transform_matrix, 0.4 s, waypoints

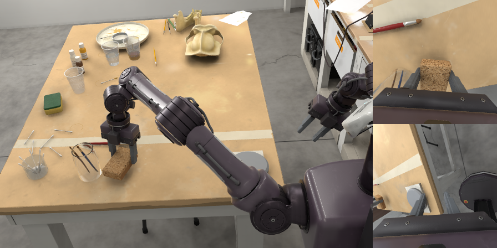R 378 67 103, 13 49 -87, -23 -84 -50, 42. L 368 635 52, -13 5 -99, -37 -93 0, 61. Camera -561 350 941, 77 6 -64, 1 -100 -9
right matrix: 0.966 -0.226 0.126 0.378 -0.258 -0.835 0.486 0.067 -0.004 -0.502 -0.865 0.103; gripper: 0.042
left matrix: 0.921 -0.369 -0.127 0.368 -0.366 -0.929 0.050 0.635 -0.137 0.000 -0.991 0.052; gripper: 0.061

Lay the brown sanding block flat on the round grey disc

right matrix: 0.966 -0.226 0.127 0.378 -0.259 -0.835 0.486 0.067 -0.003 -0.502 -0.865 0.102
left matrix: 0.965 -0.226 -0.136 0.365 -0.224 -0.974 0.030 0.477 -0.139 0.001 -0.990 0.066; gripper: 0.050
